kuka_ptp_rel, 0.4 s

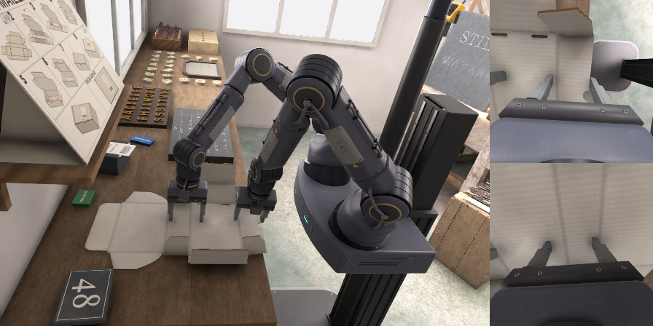R joints -17 65 6 77 -33 50 -46, 525 1 865, 0 0 -100, 100 -1 0, 80. L joints -21 48 3 125 -51 10 -20, 333 4 874, 5 -27 -96, -100 3 -6, 71. Torso joints 575. Base. Camera 523 842 1584, -15 -84 -52, -99 10 12

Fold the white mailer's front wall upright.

R: GRIP(80.1)
L: PTP_REL {A1 4.29, A2 -3.56, A3 7.78, A4 -3.97, A5 4.78, A6 11.78, A7 -4.86}
L: GRIP(70.1)
